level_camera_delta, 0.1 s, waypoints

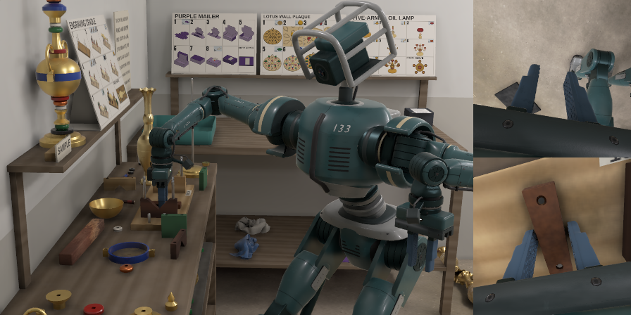R -223 638 1859, 0 100 1, -3 1 -100, 38. L 398 559 1250, 1 100 0, -70 1 71, 30. Base. Camera 1420, 0 25 97, 100 -1 0

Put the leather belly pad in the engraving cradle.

R500496500500499499504 L500500500500498500500 B500500500
